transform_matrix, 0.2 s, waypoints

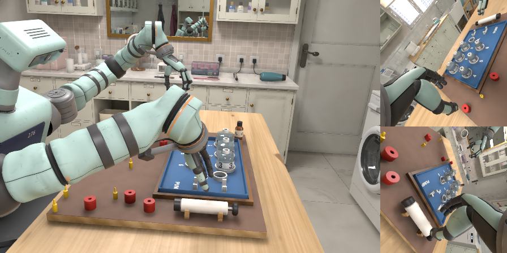R 689 -126 106, 37 3 -93, -10 100 0, 40, tips 13 13 104, 18 66 105, 4 65 105. L 521 330 187, -1 0 -100, -97 25 0, 45, tips 13 -10 105, 18 -68 105, 3 -68 105. Base. Camera 751 -708 425, -16 93 -33, 98 18 4
right matrix: -0.925 -0.096 0.368 0.689 -0.091 0.995 0.031 -0.126 -0.370 -0.005 -0.929 0.106; gripper: 0.040; thumb: 0.013 0.013 0.104; index: 0.018 0.066 0.105; middle: 0.004 0.065 0.105
left matrix: -0.247 -0.969 -0.005 0.521 -0.969 0.247 -0.003 0.330 0.004 0.004 -1.000 0.187; gripper: 0.045; thumb: 0.013 -0.010 0.105; index: 0.018 -0.068 0.105; middle: 0.003 -0.068 0.105
base: 0.000 0.000 0.000

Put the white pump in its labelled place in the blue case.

right matrix: -0.925 -0.096 0.367 0.689 -0.091 0.995 0.032 -0.126 -0.369 -0.003 -0.930 0.079; index: 0.018 0.065 0.105
left matrix: -0.247 -0.969 -0.004 0.521 -0.969 0.247 -0.003 0.330 0.004 0.004 -1.000 0.187; middle: 0.003 -0.069 0.105
